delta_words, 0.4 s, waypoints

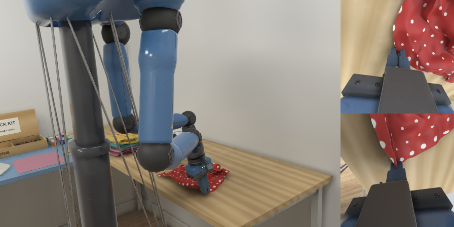R 95 540 1131, 20 97 14, 79 -24 57, 2. L 67 554 1446, 3 100 -2, -65 0 -76, 7. Base. Camera 1368, -1 20 98, 100 7 0

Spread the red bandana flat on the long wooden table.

R right 0 tipaway 0 open 1 L down 3 tipaway 0 close 5 B500500500
